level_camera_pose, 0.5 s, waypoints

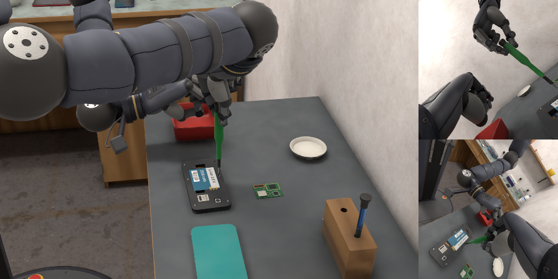R 14 471 779, 12 99 9, -46 -2 89, 3, tips 16 34 124, 16 59 125, 6 45 63, -10 43 56, -22 42 50. L 8 526 901, 83 49 25, -51 86 2, 0, tips 21 -44 80, 18 -48 125, 6 -43 74, -10 -40 67, -22 -39 60. Base. Camera 1489, 0 56 83, 100 1 0
R504618445512599509454498589003t500500500i500500500m500500500r500500500l500500500 L502632475583549525449586502000t500500500i500500500m500500500r500500500l500500500 B500500500

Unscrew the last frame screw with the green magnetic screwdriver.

R504617445514599503490498600000t502518494i503482493r500499500 Lt500500499m500500501 B501500500
